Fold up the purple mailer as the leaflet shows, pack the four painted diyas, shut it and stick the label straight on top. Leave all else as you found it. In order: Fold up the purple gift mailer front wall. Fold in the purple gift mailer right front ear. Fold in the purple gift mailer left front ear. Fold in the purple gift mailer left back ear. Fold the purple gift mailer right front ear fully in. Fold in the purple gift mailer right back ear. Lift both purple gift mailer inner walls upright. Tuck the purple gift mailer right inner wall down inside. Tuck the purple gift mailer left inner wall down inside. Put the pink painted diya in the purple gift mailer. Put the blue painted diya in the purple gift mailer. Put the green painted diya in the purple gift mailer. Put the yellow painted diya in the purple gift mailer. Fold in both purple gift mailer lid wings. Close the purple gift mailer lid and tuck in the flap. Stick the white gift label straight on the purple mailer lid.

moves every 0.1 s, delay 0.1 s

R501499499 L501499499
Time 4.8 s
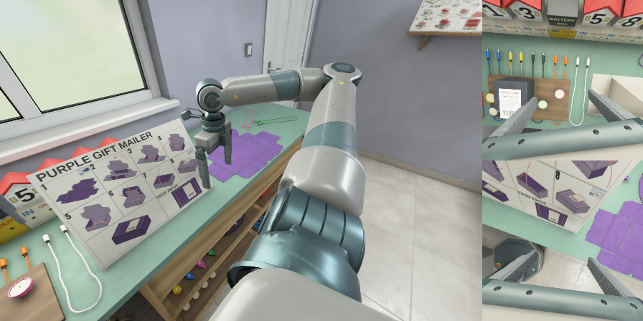C537 R479605368500600500543500590128e564534379 L359597299500600500543500590128e372541216 E436537

R501497499 L501497499
R501491499e499494501 L501492499e501494503
R501484499e499486501 L500484498e501486502
R501475499e499478501 L500475498e501478502
R501469498e499473500 L501469498e501473502
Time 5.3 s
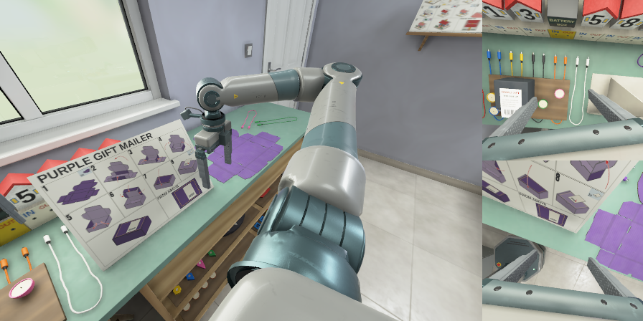C537 R479604368500600500543500590128e564534379 L359597299500600500543500590128e373541216 E436537

R501468498e499472500 L501467498e502472503
R501472499e499475500 L501471499e501475503
R501475499e499477501 L500474499e501477503
R501473499e499476501 L500474499e501475503
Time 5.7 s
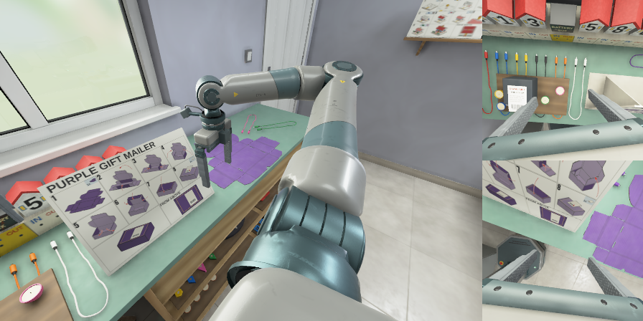C537 R479603368500600500543500590128e564533379 L359595299500600500543500590128e373540216 E436537

R501472499e499475501 L501473498e501474502
R501473498e499476501 L501474498e501475502
R501474498e499476501 L501474498e501476502
R501475499e498476501 L500475499e501477503
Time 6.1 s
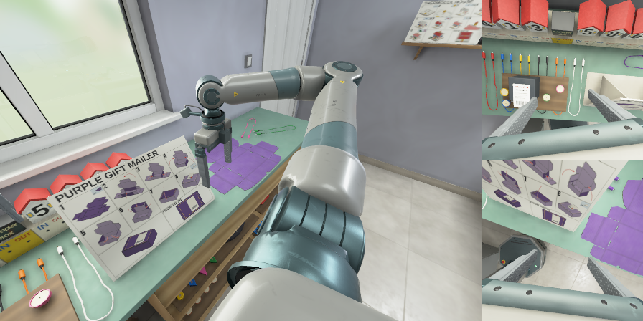C537 R479603368500600500543500590128e564533379 L359595299500600500543500590128e373540216 E436537

R501474499e499476501 L501474499e501476503
R501475499e499476501 L501476499e501477502
R501480498e499479502 L501480498e500479502
R501487499 L501487498e500487502
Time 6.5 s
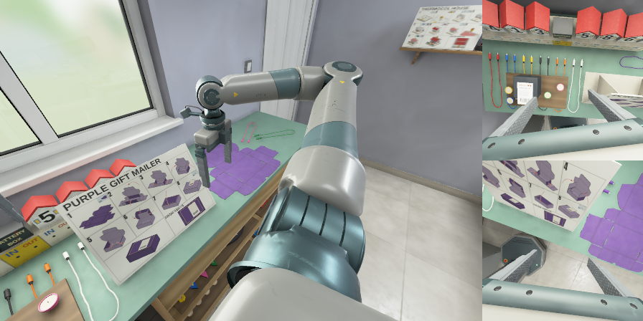C537 R479603368500600500543500590128e564533379 L359595299500600500543500590128e373540216 E436537

Le501493502
R501498499
hold
hold
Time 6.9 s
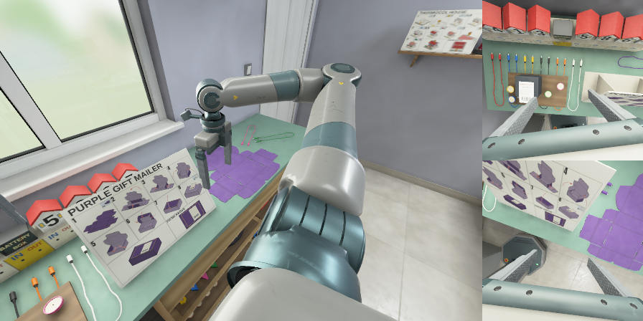C537 R479605368500600500543500590128e564534379 L359597299500600500543500590128e372541216 E436537

hold
hold
E510502
E532507
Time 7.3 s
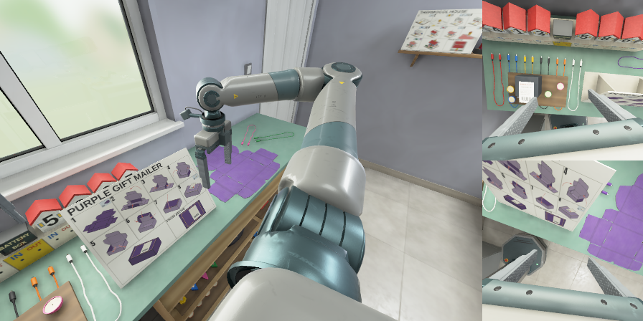C537 R479604368500600500543500590128e564534379 L359596299500600500543500590128e372540216 E436537

E563515
E596523
E625530
E646534
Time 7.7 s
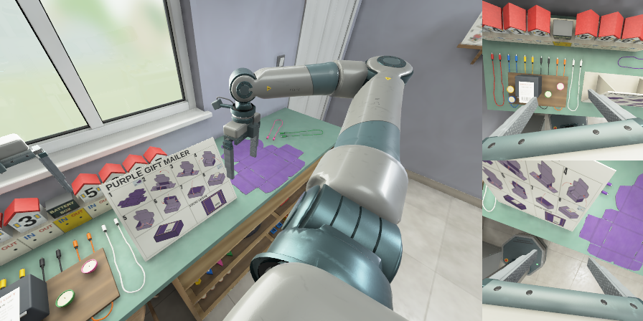C540 R508603370500600500560500580128e593533363 L376595326500600500560500580128e373539242 E447539

E657537
E657537
E646534
E624529
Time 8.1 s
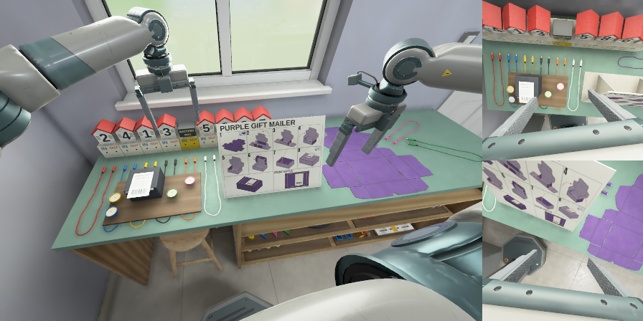C549 R589600340500600500596500530128e654530285 L457592382500600500595500530128e405536315 E483548

E594522
E558514
hold
hold
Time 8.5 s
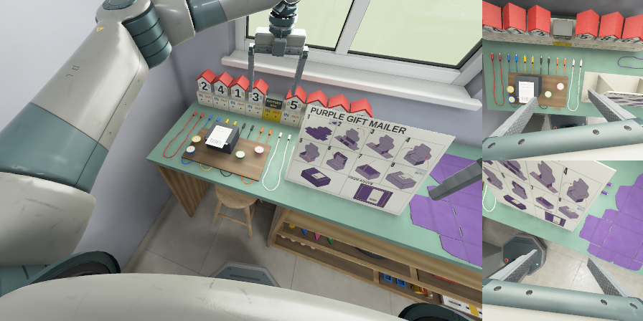C555 R629598289500600500599500483128e663528211 L530590386500600500599500484128e454534350 E510554

hold
hold
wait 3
B500498500
B500493499
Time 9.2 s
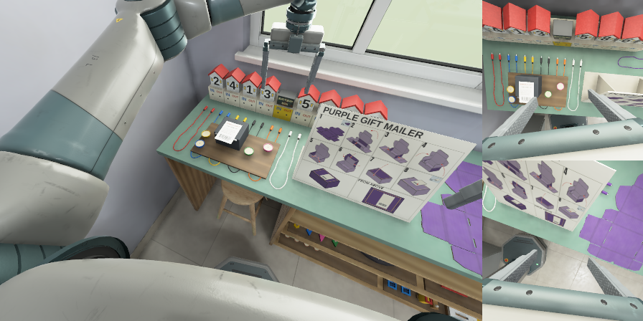C555 R631598286500600500598500481128e662527207 L534590385500600500598500481128e456534351 E511554

L499499499 B500487498
B501481497
B501476496
B501470495
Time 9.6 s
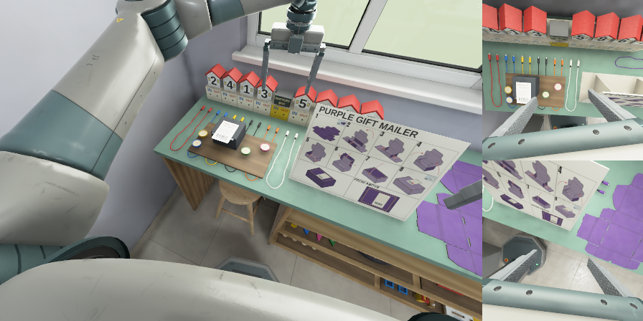C555 R631598286500600500598500481128e663528207 L534590385500600500598500481128e457534351 E511554

B501465494
B501460494
B501456493
B502452492
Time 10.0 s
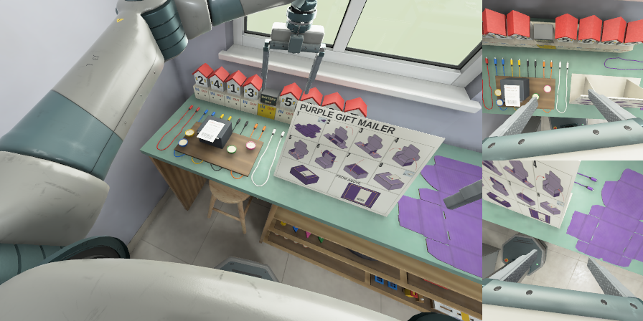C555 R631598286500600500598500481128e663528207 L534590385500600500598500481128e457534351 E511554

B502448491
B502444491
B501440490
B502437490
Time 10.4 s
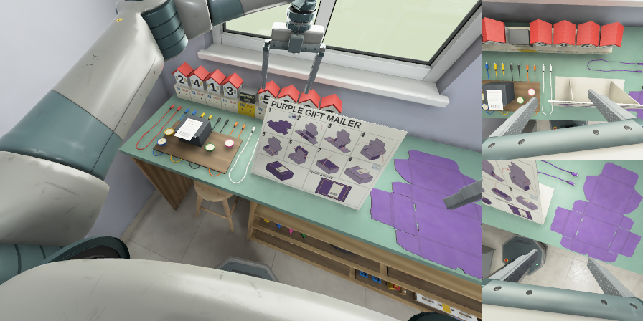C555 R631598286500600500598500481128e666528206 L534590385500600500598500481128e461534351 E511554

B502435489
B502433489
B501432489
B502430489
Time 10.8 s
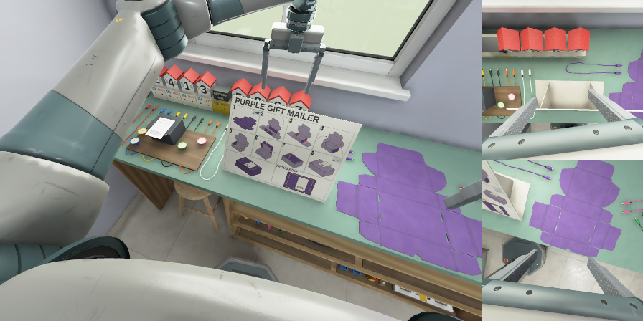C555 R631598286500600500598500481128e662527207 L534590385500600500598500481128e456534351 E511554

B502430489
B502429488
B502430488
B502430488
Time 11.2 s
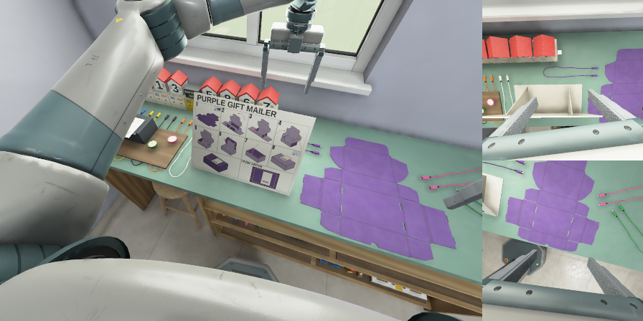C555 R631598286500600500598500481128e662527207 L534590385500600500598500481128e456534351 E511554

B502432489
B502433490
B502436490
B501438490
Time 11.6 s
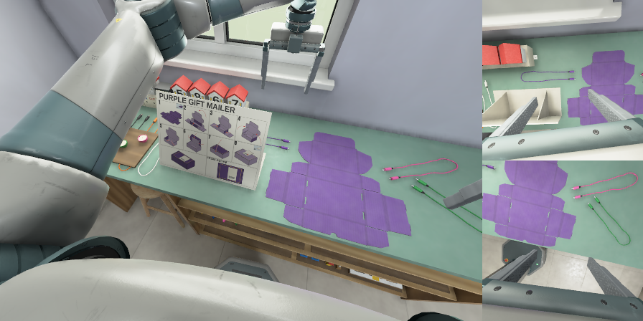C555 R631598286500600500598500481128e665527206 L534590385500600500598500481128e460534351 E511554

B501441490
B502444491
B502448491
B501453492
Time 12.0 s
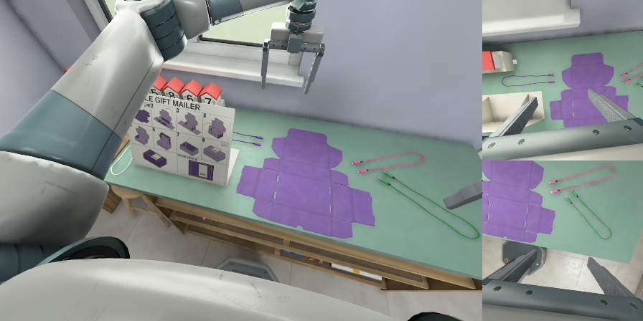C555 R630598286500600500598500481128e662527207 L533590385500600500598500481128e456534352 E511554

B501457493
B501462494
B501466495
B501471495
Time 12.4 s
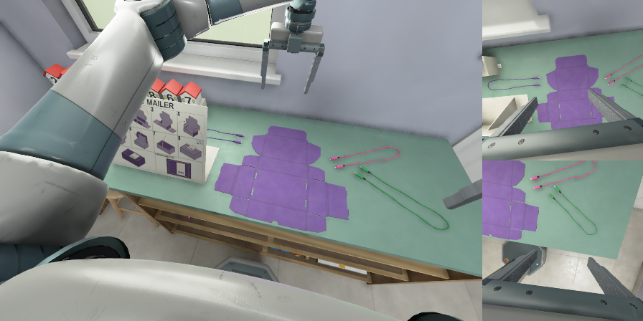C555 R630598286500600500598500481128e663527207 L533590385500600500598500481128e457534351 E511554

B501477496
B501483497
B501488498
hold
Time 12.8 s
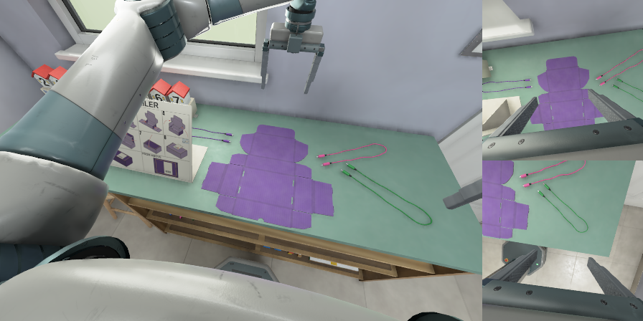C555 R630598286499600500598501481128e661527207 L533590385499600500598500481128e455534352 E511554

hold
hold
hold
hold
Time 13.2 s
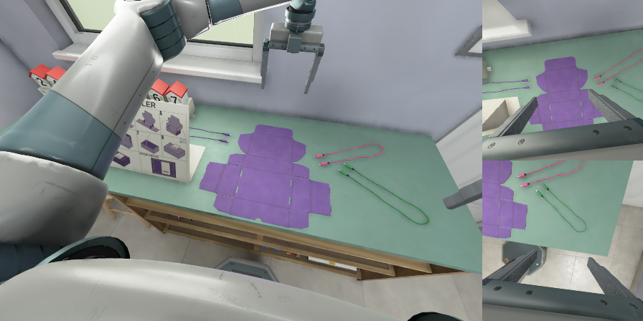C555 R630598286500600500598500481128e662527207 L533590385500600500598500481128e456534351 E511554

hold
hold
hold
hold
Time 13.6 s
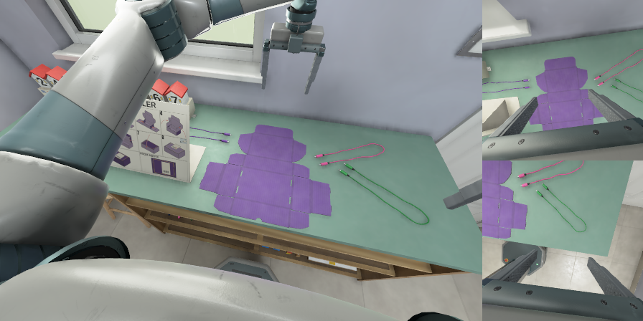C555 R631598286500600500598500481128e662528207 L534590385500600500598500481128e456534351 E511554

R465499510504509515500 L497504501500504500500
R433498521508517531500 L497510502500508500500
R409491531509524543500 L497515504500512500500
R407481534507526546500 L497515505500513500500
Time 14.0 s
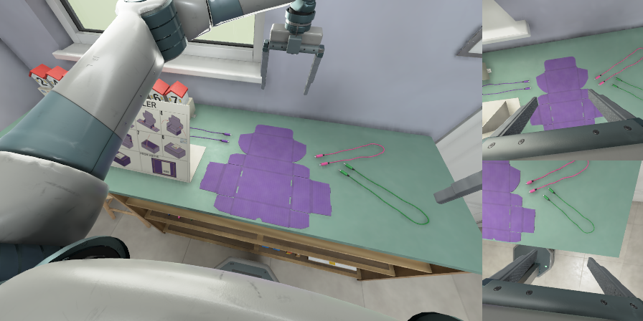C555 R618598290479598506593521470128e664536207 L534592386500600500597500476128e456536352 E511554

R411469535503527547500 L496515505500513499500
R418459536499527548500 L496515505500512499500
R428450537496526548500 L496515504500512500500
R438443537493526549500 L497515504500512500500
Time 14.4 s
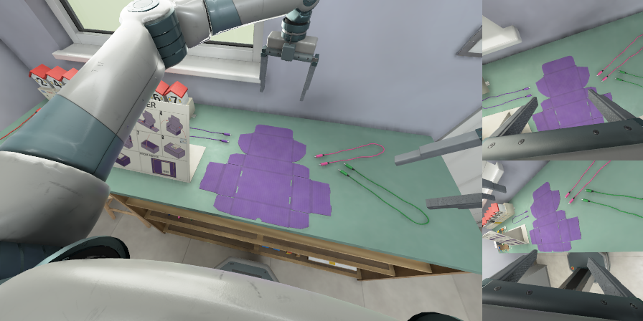C555 R591590301440578520561560449128e665542209 L533597388500600500593500463128e455538352 E511554

R450439538490525548500 L497515504500513500500
R459437538487524548500 L497515504500513500500
R469437539484522548500 L496514505500513500500
R477439539481520548500 L496515505500512500500
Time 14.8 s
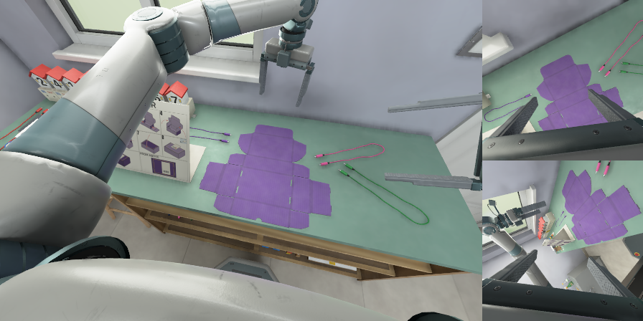C555 R573570314416540536504572431128e665553213 L532602390500600499586500449128e455542352 E511554

R487443541478518547500 L496515504500512499500
R494448542476517546500 L496515504500512499500
R500456543474516545500 L496514504500512499500
R504464542472515544500 L496514505500512500500
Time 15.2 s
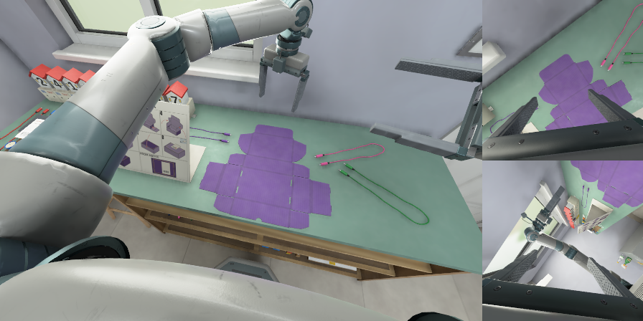C555 R567551328414503551454540421128e665566220 L531608391500600499578499437128e455545353 E511554

R507474543470513543500 L496515505500513500500
R509484543469512543500 L497515505500513500500
R509495544467511541500 L497515504500513500500
R507505543465510540500 L497515504500512500497e504507500
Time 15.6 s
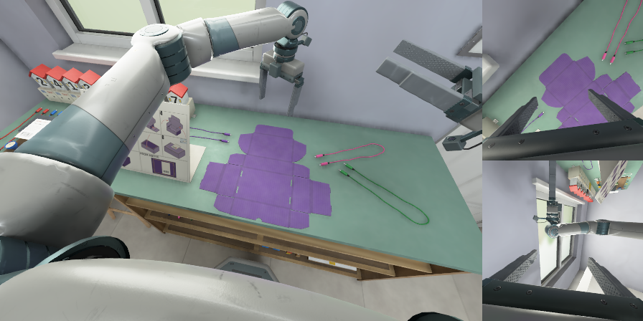C555 R569541343428483567436482426128e664570229 L530614393500600499567499426128e455549353 E511554

R504516540463509538500 L496515504500512499500
R500526537461509536500 L496514505500512499500
R495537532459509533500 L496514504500512500500
R490546527458509531500 L496514504500513500500
